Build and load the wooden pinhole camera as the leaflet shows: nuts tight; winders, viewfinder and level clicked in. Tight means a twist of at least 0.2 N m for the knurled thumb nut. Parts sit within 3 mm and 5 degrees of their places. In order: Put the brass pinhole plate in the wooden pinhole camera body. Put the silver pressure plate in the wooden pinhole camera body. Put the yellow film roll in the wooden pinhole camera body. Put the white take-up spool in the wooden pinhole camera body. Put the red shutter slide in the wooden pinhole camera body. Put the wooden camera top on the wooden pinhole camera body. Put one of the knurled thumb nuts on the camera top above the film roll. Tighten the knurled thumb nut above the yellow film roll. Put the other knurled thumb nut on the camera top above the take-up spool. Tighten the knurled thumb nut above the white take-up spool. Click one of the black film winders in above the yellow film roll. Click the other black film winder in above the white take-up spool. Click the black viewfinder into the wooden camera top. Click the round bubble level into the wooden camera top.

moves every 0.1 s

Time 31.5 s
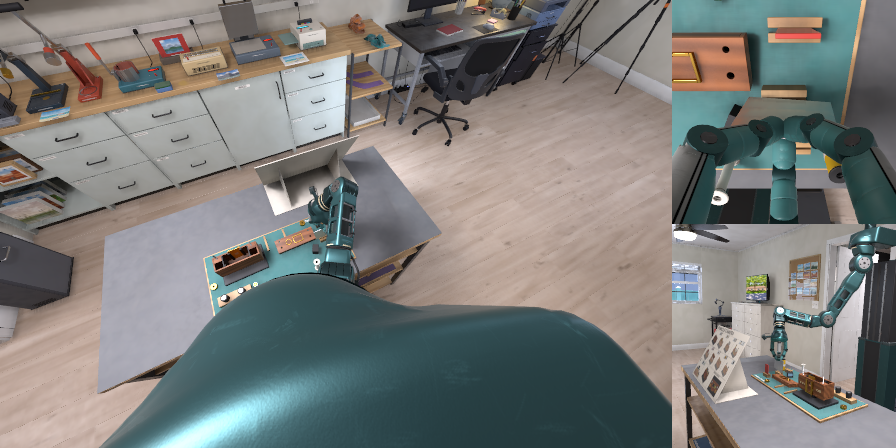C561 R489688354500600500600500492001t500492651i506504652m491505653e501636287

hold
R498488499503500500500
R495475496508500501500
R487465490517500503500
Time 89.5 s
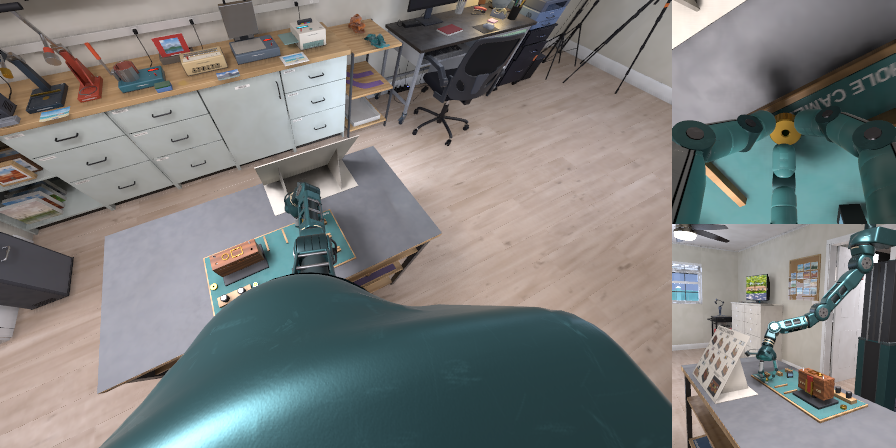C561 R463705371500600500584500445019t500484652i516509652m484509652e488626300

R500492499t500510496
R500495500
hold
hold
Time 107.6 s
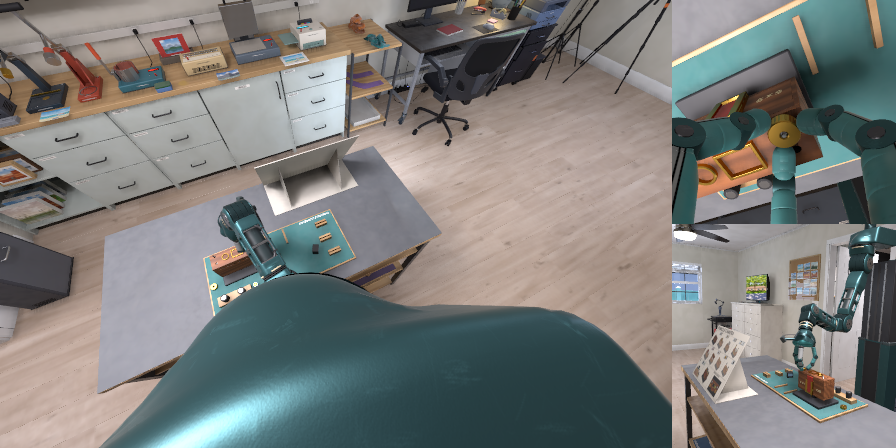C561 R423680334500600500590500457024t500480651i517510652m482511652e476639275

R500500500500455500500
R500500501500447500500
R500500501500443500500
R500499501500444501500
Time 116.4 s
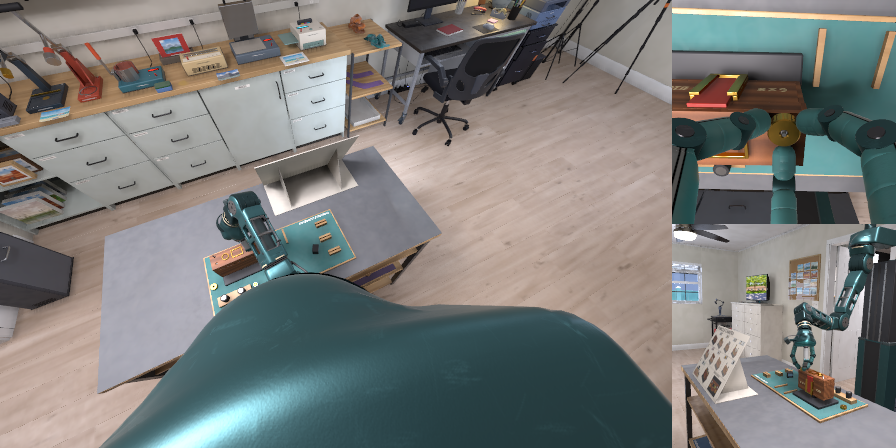C561 R423680334500600500600500506024t500480651i517510652m482510652e474636280

R500500501499444500500
R500500501499448501500t500500501i499500501m501499501
R499500500500460501500t500502501i502501501m503498501
R500499500500474500500t500503501
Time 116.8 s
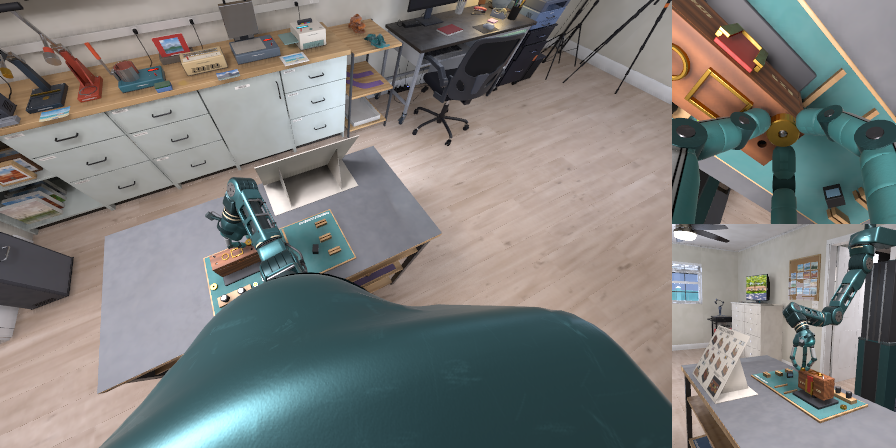C561 R423680334500600500571500570024t500480652i517510652m482510653e470628290

R500499500500494500500t500502499i496498498m504498498
R500500501500513500500t500504497i491495496m507496495
R500501500500532500500t500503498i494496498m505497497
R500500500500546500500t500502499i497498499
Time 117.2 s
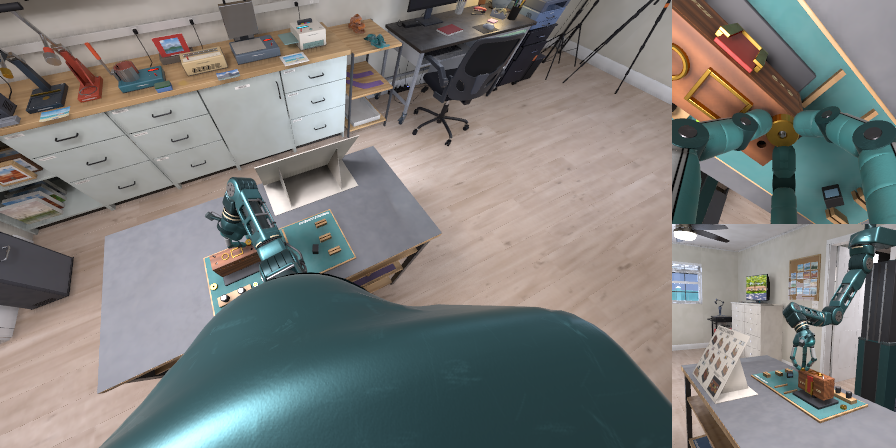C561 R423681334500600500579500561021t500481651i515509651m483510652e470630289

R500499500500554500500t500503499i497498499m505497498
R500499499500556500500t500504498i496497498m506496497
R500500499500556500500t500505498i494497497m508495496
R499500499500552500500t500504498i495497498m506496497
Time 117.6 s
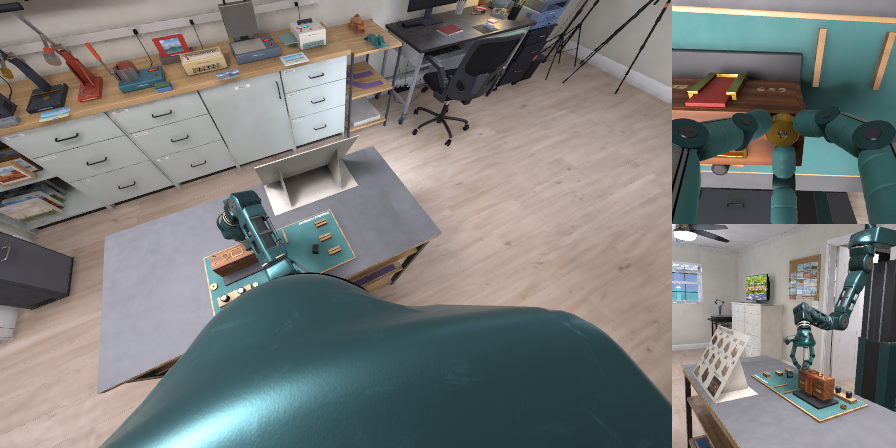C561 R423681335500600499599500487020t500481651i515509651m483510652e475637279

R499499500501540500500t500501499i498499499m502499499
R499499500501525500500t500499500i501500500m499500500
R499500500500506500500t500498500i501501500m499501500
R499500500500487500500t500498501i501501500
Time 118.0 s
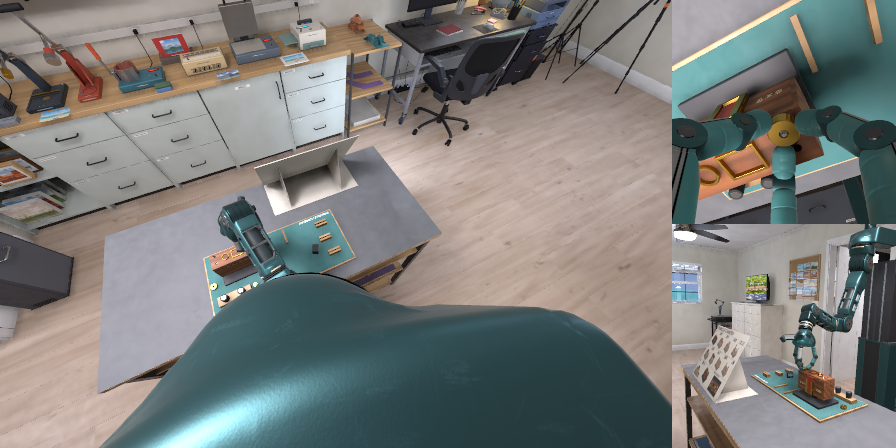C561 R422680335500600500587500451023t500480651i516509652m482510652e476639274

R500501500500468499500m499500500
R500501500500455500500
R501500500500447500500
R500499500500443500500
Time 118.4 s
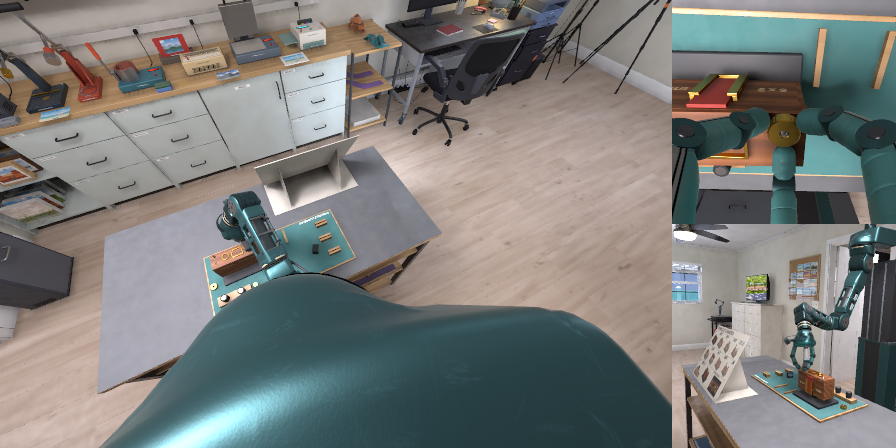C561 R423681334500600500600499506025t500479652i517510652m481511652e474636280

R500499501499444500500
R499500501499448500500t500502501i499499501m502499500
R499500500499460501500t500501500i499499500m502499499
R500500500499474501500t500505498i494497498m507496497
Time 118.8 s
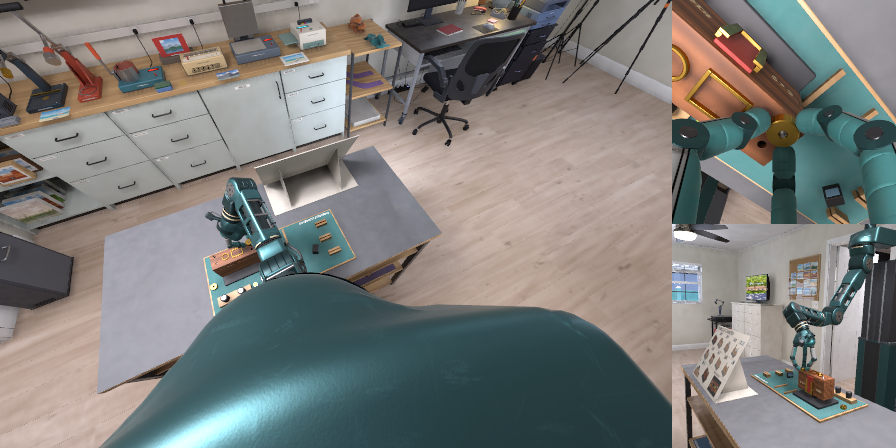C561 R423680334500600500571500570024t500480653i516510652m482511652e469628290

R501499500500494500500t500508496i490494495m511494495
R500499500500513499500t500506497i492495496
R500500500500532499500t500504498i495497497m507496497
R500499500500546500500
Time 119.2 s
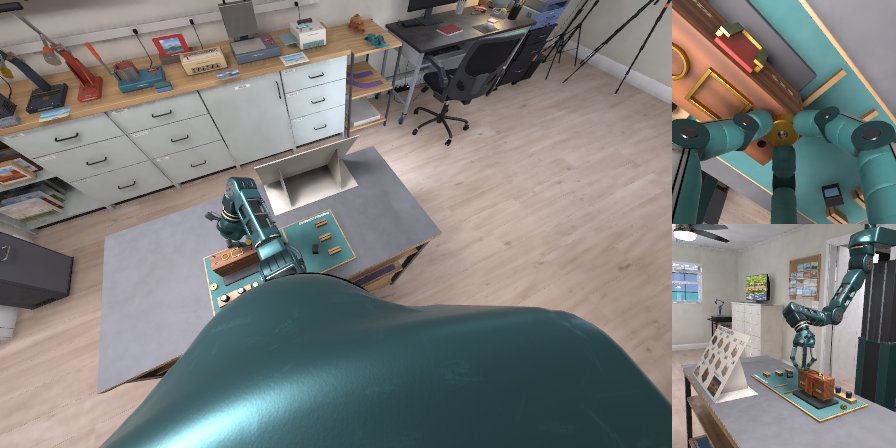C561 R423681334501600500579500561020t500481651i515508651m484510652e470629289

R500499500501554500500t500505498i495497497
R500500499501557500500t500506498i493496497m508495496
R500500499501556500500m509494496
R500499500500552501500t500505498i494496497m507495497
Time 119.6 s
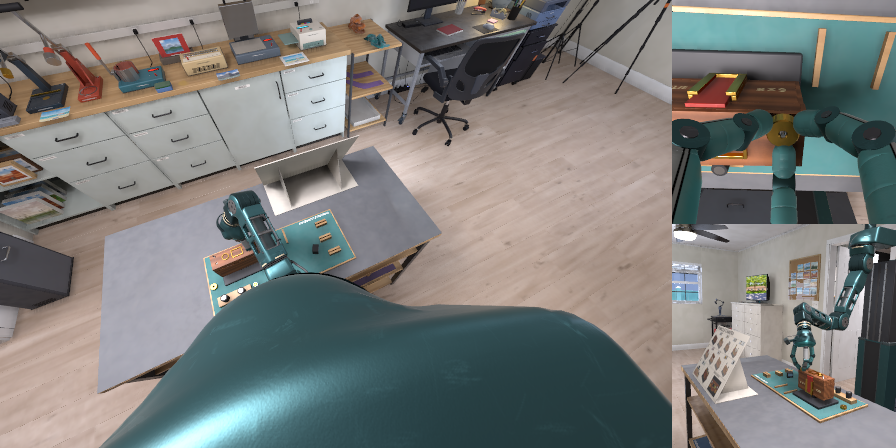C561 R423681335501600500599499487020t500481652i515509651m484509652e475637278

R499499500500540501500t500502499i498499499m502499499
R499500500501527500500t500499500i501500500m499500500
R499500500501514500500t500498500i501501500m499501500
Rt500498500
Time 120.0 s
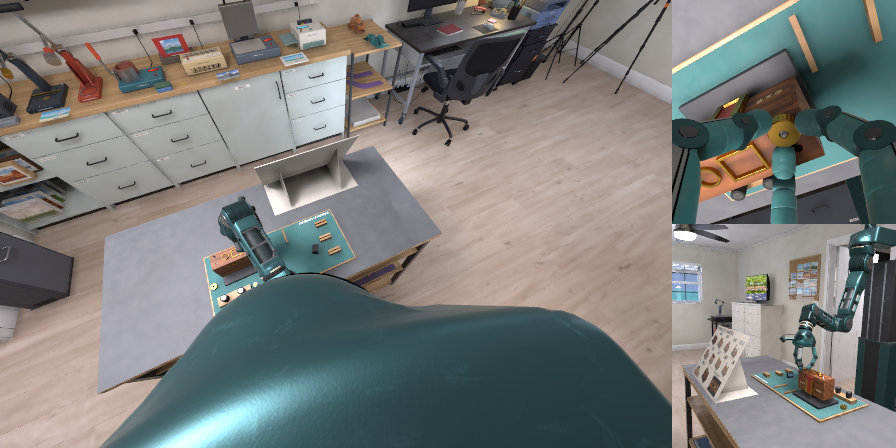C561 R422680335500600500585500447023t500481652i516509652m482511652e476639274

hold
hold
R500500500500491499500i500500499m500500499
R500500499500481499500
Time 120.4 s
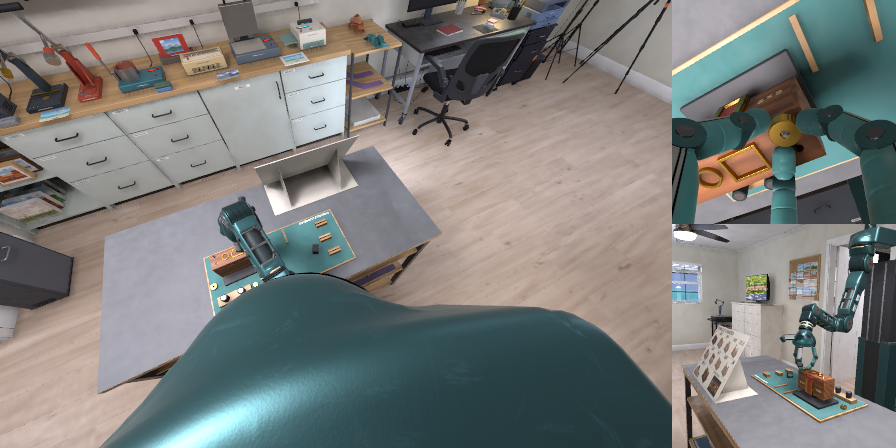C561 R422680334500600500587500450025t500479652i517510652m482511652e476639274

R501500500499467500500
R501500500499455500500
R500500501500447500500
R499500501500444500500
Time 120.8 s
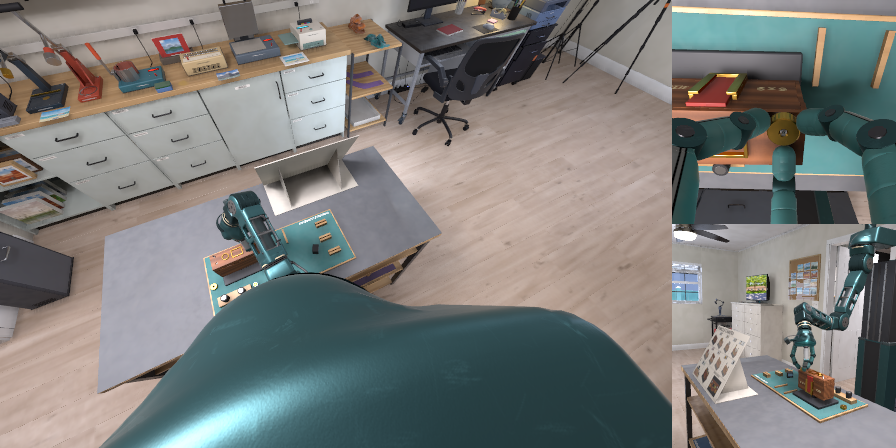C561 R423680334501600500600499506025t500479652i517510651m482511651e474636281

R500500501499444501500
R500500500499448501500t500501501i500500501m500500501
R500499500499460500500t500503501i498499501m502499501
R499499500500474500500
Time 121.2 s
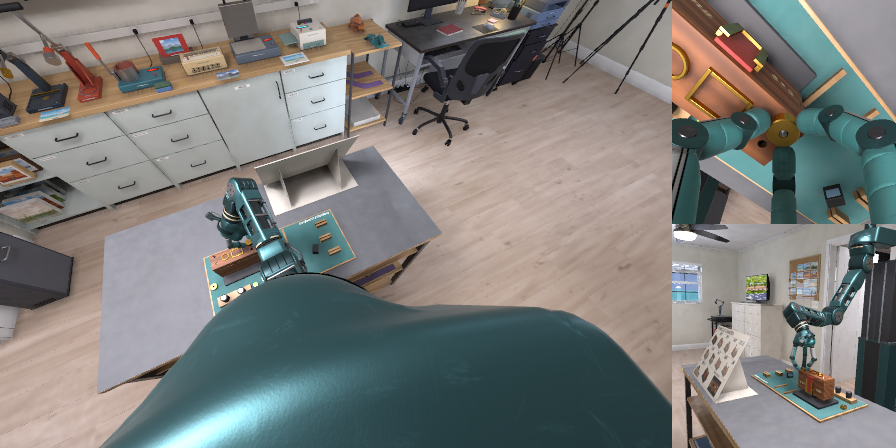C561 R423680334500600500571500570024t500480652i517510652m482511652e469628290

R500500500500494500500t500501500i499500500m501499500
R500500500500513500500t500504497i496498497m505497497
R501500500500532500500t500507496i492496495m509495495
R501500500500546500500i492495496m509495495
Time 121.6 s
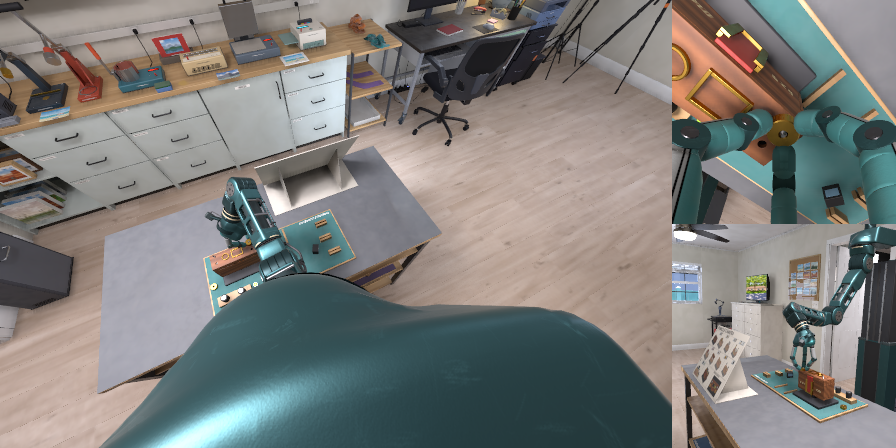C561 R423680334500600500579500561020t500481652i515509651m483510652e470630289

R500500500500554500500t500507497
R500499500500557500500
R500499499501556500500
R500500499501552500500t500505498i495497498m507496497
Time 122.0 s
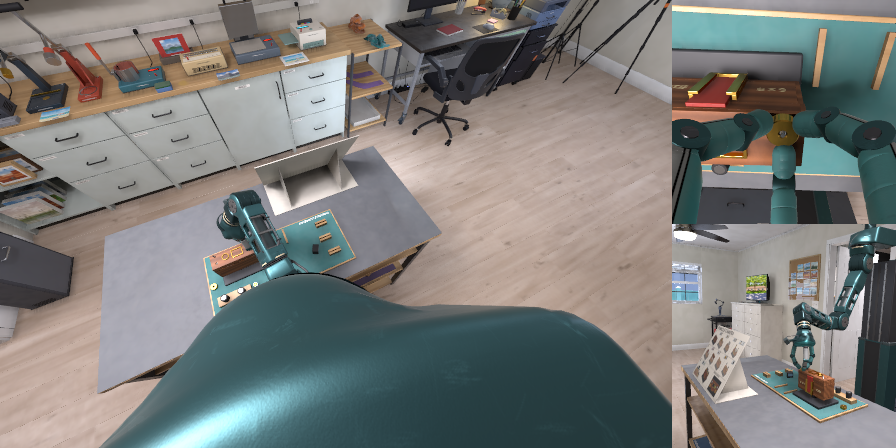C561 R423680335500600499599499488020t500482652i514508651m483510651e475637279

R499500500501540500500t500502499i498499499m502499499
R499499500500526500500t500499500i501500500m499500500
R499499500500506500500t500498500i501501500m499501500
R499500500500487500500
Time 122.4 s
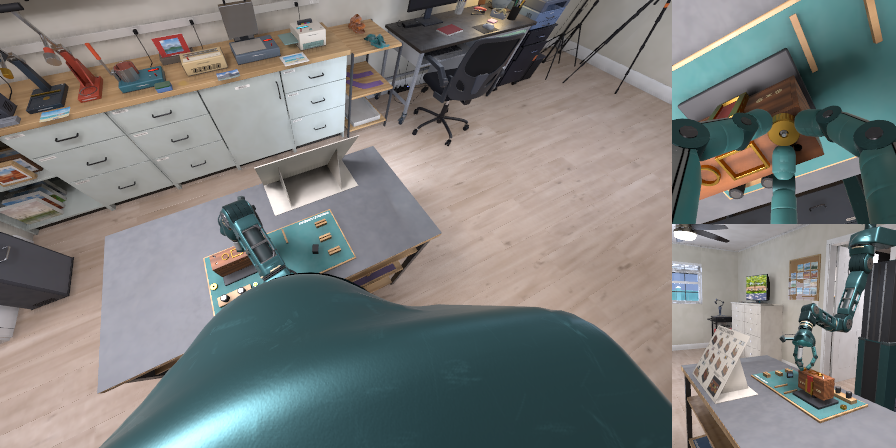C561 R422680335500600500587500451023t500481652i516509651m482510652e475639275

R500501500500468500500
R500501500500455500500
R500500500500446500500
R500500500500443500500i499500499
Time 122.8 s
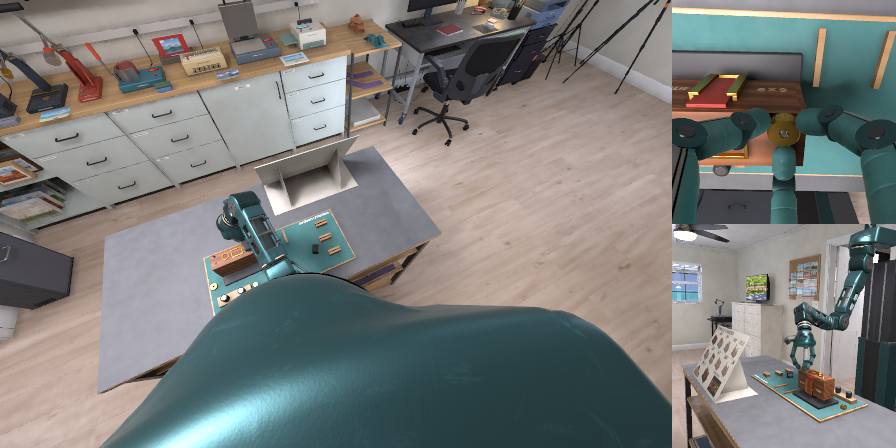C561 R422681334501600500600499506024t500480652i517510651m482510652e474636281

R500500501500444501500
R500500500499448500500t500499501i500500501m501499501
R500499500499460500500i501500501m501500500
R499499500499474500500t500504499i496498499m505497498
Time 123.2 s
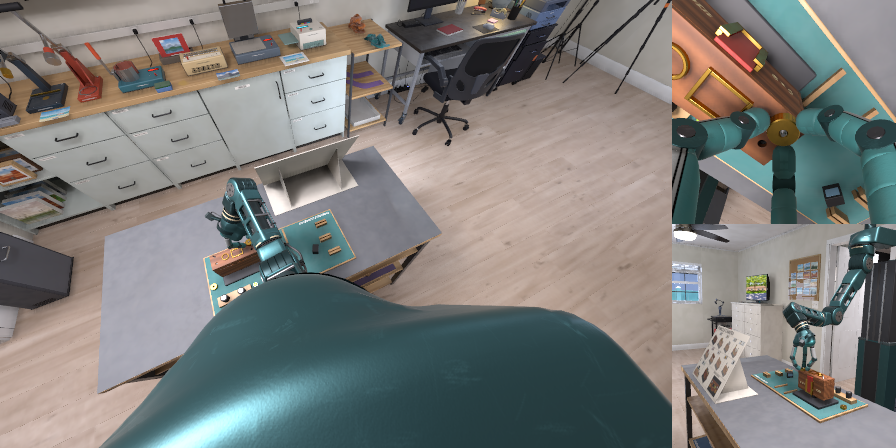C561 R423680334500600500571500570024t500479652i517510652m482510652e469628290

R500500500500495500500t500509497i491495496m510494496
R500499500500513500500t500509496i490494495m510494495
R500500500500532500500t500506497i493496496m508495496
R500500500500545500500i493496497
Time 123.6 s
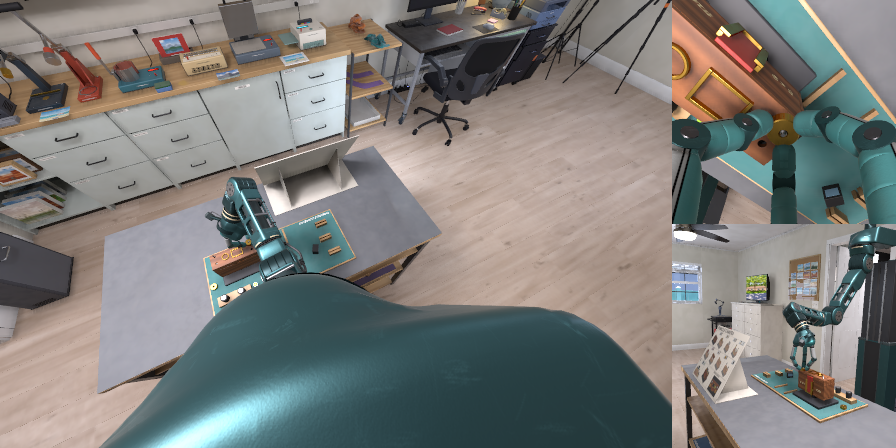C561 R423681334500600500579500561020t500482651i515508651m484509652e470630289

R500500500500554500500t500505498i495497498m507496497
R500500500500557500500t500506498i494496497m508495496
R500500500501556500500i492496496m509495495
R500500500501552500500t500505498i494496497m508496496
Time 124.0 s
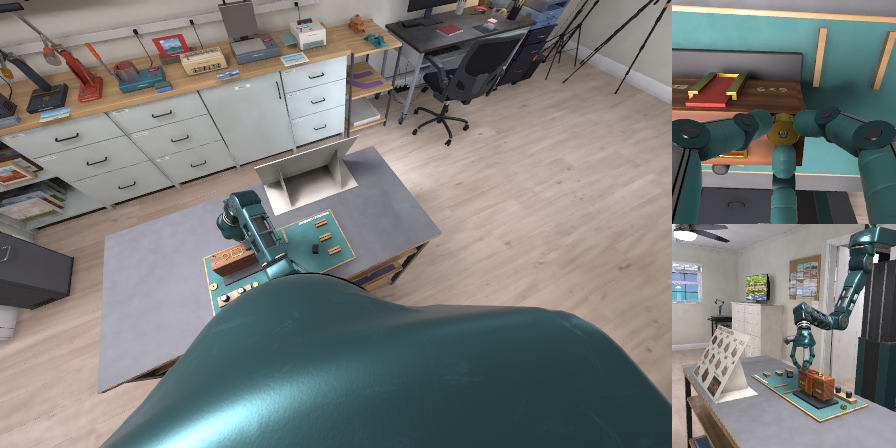C561 R423681335500600499599499488020t500481652i515509651m484509652e475637279

R499499500501540500500t500502499i498499499m503499499
R499499500500526500500t500499500i501500500m499500500
R499500500500506500500t500498500i501501500m499501500
R499500500500487500500i501501500
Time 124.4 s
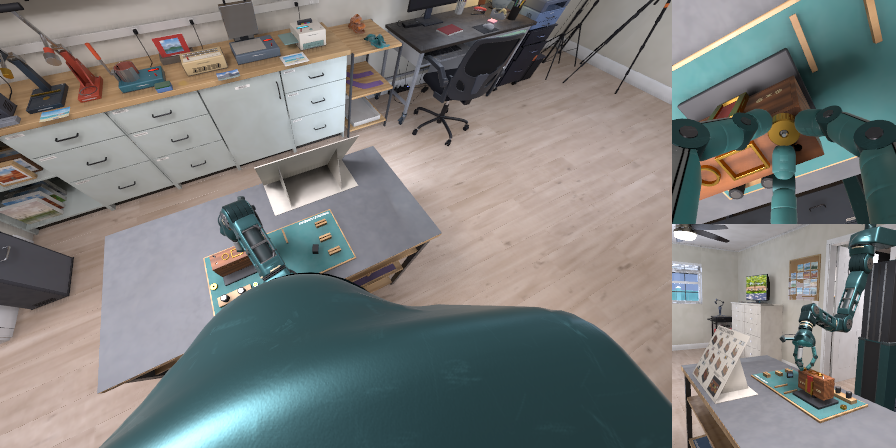C561 R422680335500600500587500451023t500481652i516509652m482510652e475639274

R500501500500468500500
R500500500500455500500
R500500500500446500500
R500500500499443500500
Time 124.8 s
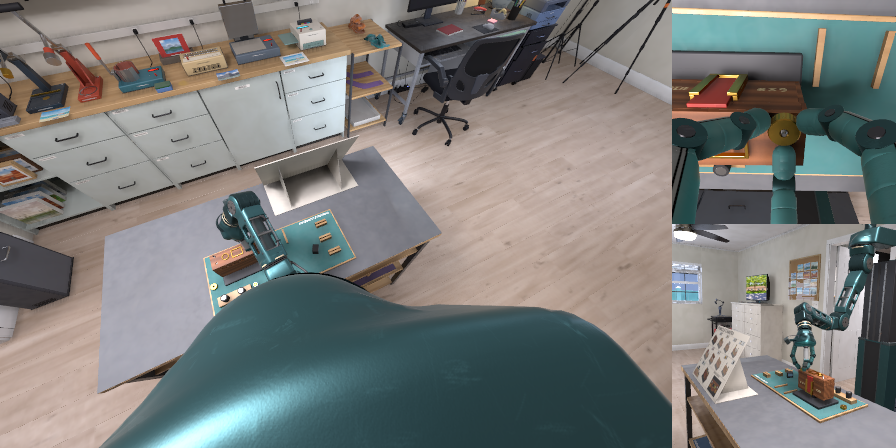C561 R422680334501600500600499506024t500479652i517510652m482510652e474636281

R500500501499444501500
R500500501499448501500t500501501i499500501m501499501
R500499500499459500500t500501500i499500500m501499500
R500499500500474500500t500504499i495497498m505497498
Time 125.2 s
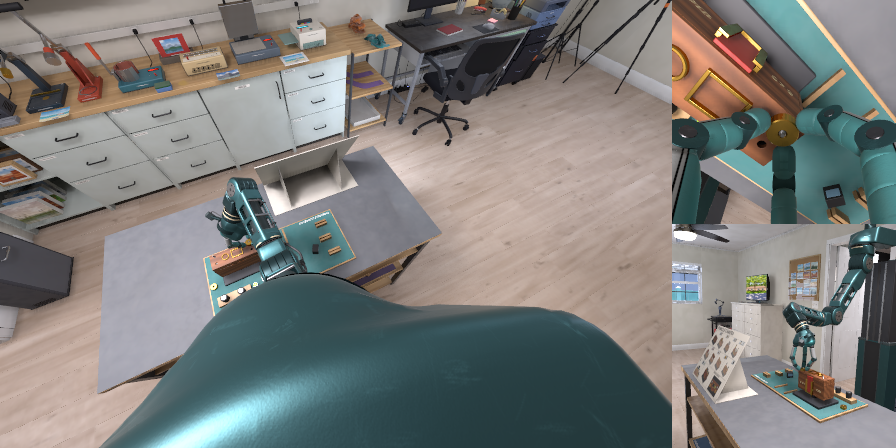C561 R423680334500600500571500570024t500480652i517510652m482510652e469628290

R500500500500494500500t500508496i491495495m510494495
R500500500500513500500t500507497i492496496m509495496
R501500500500532500500i493496497
R501500500500546500500
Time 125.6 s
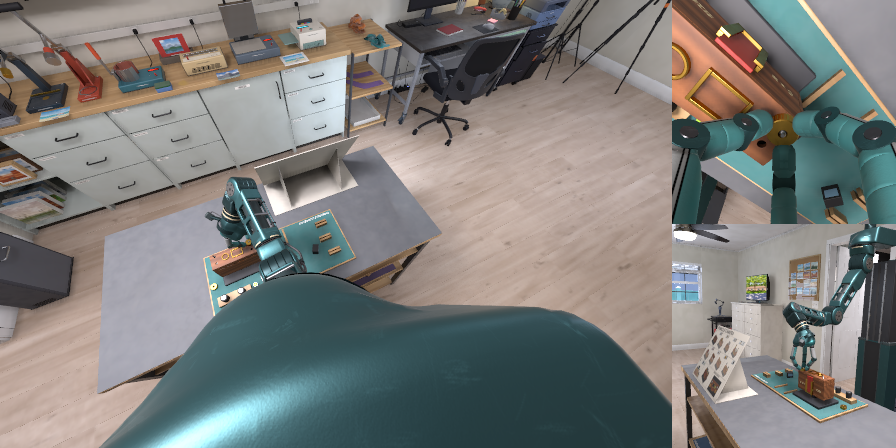C561 R423680334500600500579500561019t500481651i514508651m484509652e470630289

R500500500500554500500
R500500499500557500500t500507497i493496497m509494496
R500500499500556500500m510494495
R499500499500552500500t500505498i495497498m507495497
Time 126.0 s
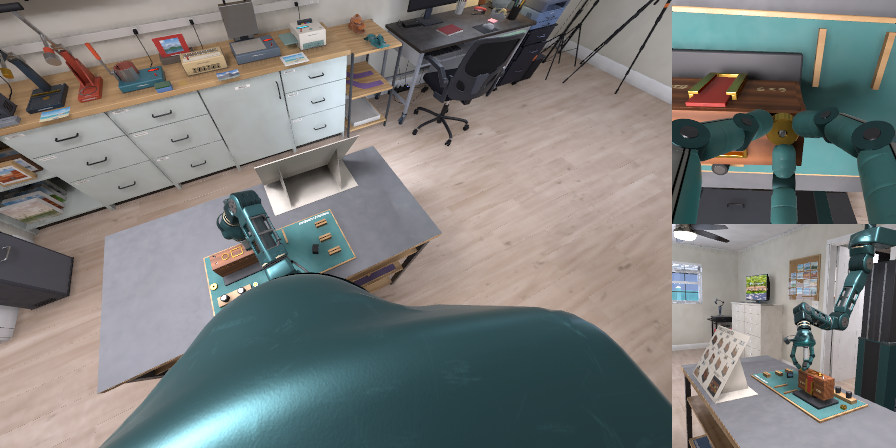C561 R423680335500600499599500488019t500481652i514508651m484509652e475637279

R499500500501540500500t500502499i498499499m502499499
R499500500501527500500t500499500i501500500m499500500
R499500500500514500500t500498500m499501500
Rt500498500i501501500
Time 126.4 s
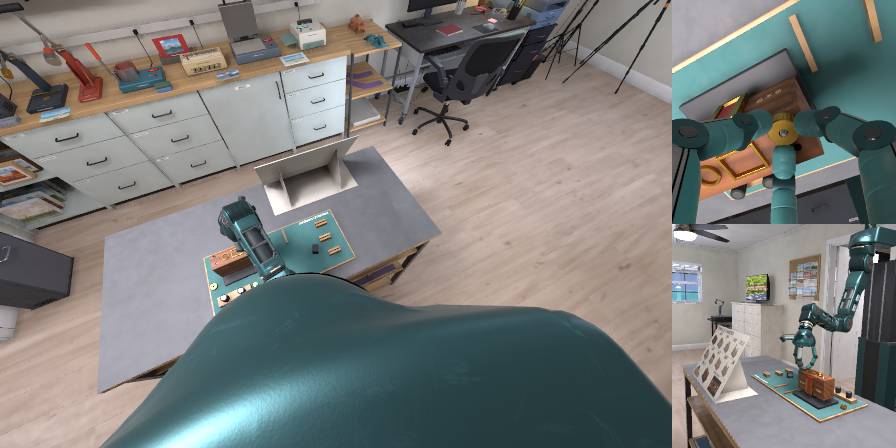C561 R422680335500600500585500448022t500481651i515509651m482510652e475639274

hold
Rm500500499
R500501499500499500500
R500500499500492500500
